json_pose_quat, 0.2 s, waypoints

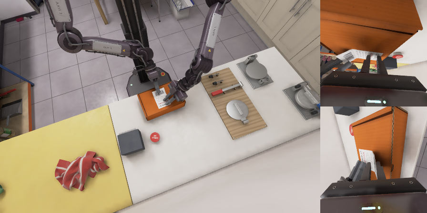R 419 -7 98, 71 2 -71, -71 -3 -71, 14. L 499 16 91, 8 -71 -70, 99 11 0, 17. Base. Camera 797 -91 847, -35 8 -93, 34 94 -5
{"right": {"position": [0.419, -0.007, 0.098], "rotation": [0.275, -0.664, 0.642, -0.267], "gripper": 0.014}, "left": {"position": [0.499, 0.016, 0.091], "rotation": [0.290, 0.614, 0.688, -0.258], "gripper": 0.017}, "base": [0.000, 0.000, 0.000]}

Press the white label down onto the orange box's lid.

{"right": {"position": [0.404, -0.007, 0.103]}, "left": {"position": [0.498, 0.017, 0.086], "rotation": [0.285, 0.613, 0.691, -0.255], "gripper": 0.018}}
